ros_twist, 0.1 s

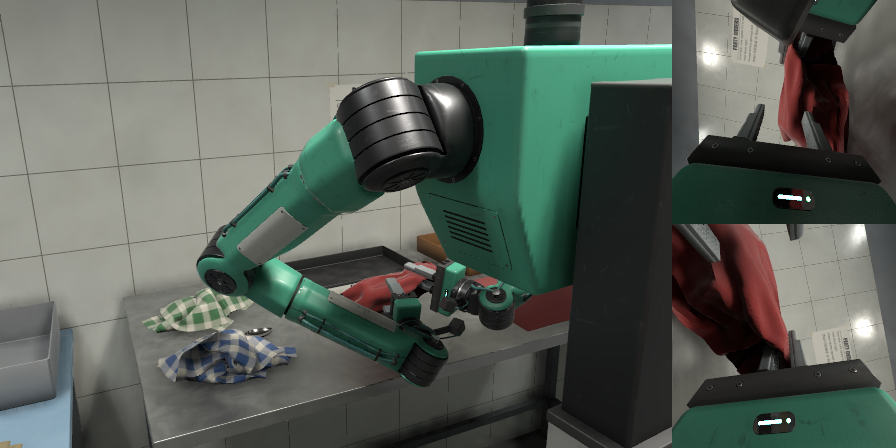R 463 -72 117, 91 38 16, -16 -3 99, 14. L 398 25 102, 94 -31 17, 17 -1 -99, 56. Base. Camera -508 642 567, 85 -46 -27, -48 -87 -3

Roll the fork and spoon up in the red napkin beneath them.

right_twist: {linear: {x: 0.000, y: 0.000, z: 0.000}, angular: {x: 0.00, y: 0.00, z: 0.00}}
right_gripper: {position: 0.010}
left_twist: {linear: {x: 0.072, y: 0.007, z: -0.001}, angular: {x: 0.00, y: 0.00, z: 0.00}}
left_gripper: {position: 0.056}
cmd_vel: {linear: {x: 0.000, y: 0.000}, angular: {z: 0.00}}
